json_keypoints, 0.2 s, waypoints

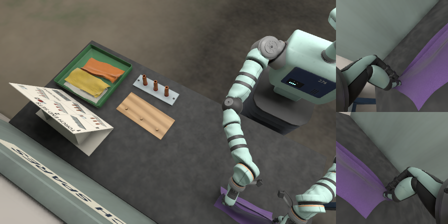R 692 -85 96, 2 0 -100, 100 2 2, 0, tips 13 24 105, 18 36 103, 3 37 104. L 685 128 94, 2 0 -100, -100 -3 -2, 0, tips 13 -23 105, 17 -34 103, 4 -35 104. Base. Camera 844 -312 1028, -38 -20 -91, -50 87 2
{"right": {"points": [690.1, -85.3, 215.6, 682.3, -85.5, 95.4, 702.3, -85.0, 95.8], "thumb": [13.4, 24.2, 104.7], "index": [17.5, 36.2, 103.4], "middle": [3.4, 36.7, 104.4]}, "left": {"points": [682.7, 128.1, 213.7, 675.1, 127.6, 93.5, 695.1, 128.2, 93.9], "thumb": [13.3, -22.8, 104.8], "index": [17.2, -34.4, 102.6], "middle": [3.9, -35.0, 103.7]}, "base": [0.0, 0.0, 0.000]}

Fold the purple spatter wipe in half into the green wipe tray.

{"right": {"points": [681.9, -85.9, 239.1, 673.8, -86.2, 119.0, 693.8, -85.5, 119.3], "thumb": [16.2, 52.3, 93.3], "index": [14.9, 22.2, 95.2], "middle": [4.5, 29.9, 100.0]}, "left": {"points": [675.5, 127.8, 236.5, 667.5, 127.2, 116.4, 687.5, 127.8, 116.7], "thumb": [16.2, -52.8, 92.8], "index": [14.8, -22.4, 95.3], "middle": [4.4, -29.5, 100.2]}, "base": [-0.1, 0.1, 0.000]}
